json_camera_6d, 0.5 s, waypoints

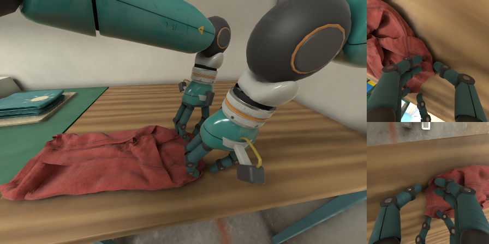R 47 98 266, -23 74 63, -97 -12 -21, 25, tips 0 -21 144, 12 22 146, -12 21 147. L 21 32 359, -17 88 44, 81 -13 57, 23, tips 0 20 145, 12 -20 147, -12 -20 147. Base. Head 0 36. Camera 255, 0 -81 -58
{"right": {"position": [0.047, 0.098, 0.266], "rotation": [0.079, 0.661, -0.747, -0.970, -0.121, -0.210], "gripper": 0.025, "thumb": [0.000, -0.021, 0.144], "index": [0.012, 0.022, 0.146], "middle": [-0.012, 0.021, 0.147]}, "left": {"position": [0.021, 0.032, 0.359], "rotation": [-0.556, -0.459, 0.693, 0.814, -0.129, 0.567], "gripper": 0.023, "thumb": [0.000, 0.020, 0.145], "index": [0.012, -0.020, 0.147], "middle": [-0.012, -0.020, 0.147]}, "base": [0.000, 0.000, 0.000], "head": [0.000, 0.621]}

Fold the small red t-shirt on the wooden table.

{"right": {"position": [0.038, 0.104, 0.269], "rotation": [0.076, 0.654, -0.753, -0.939, -0.207, -0.275], "gripper": 0.013, "thumb": [0.000, -0.016, 0.145], "index": [0.012, 0.014, 0.146], "middle": [-0.012, 0.012, 0.147]}, "left": {"position": [0.012, 0.039, 0.359], "rotation": [-0.558, -0.456, 0.693, 0.789, -0.032, 0.614], "gripper": 0.008, "thumb": [0.000, 0.013, 0.146], "index": [0.012, -0.009, 0.147], "middle": [-0.012, -0.011, 0.147]}, "base": [0.000, 0.000, 0.000], "head": [0.001, 0.621]}
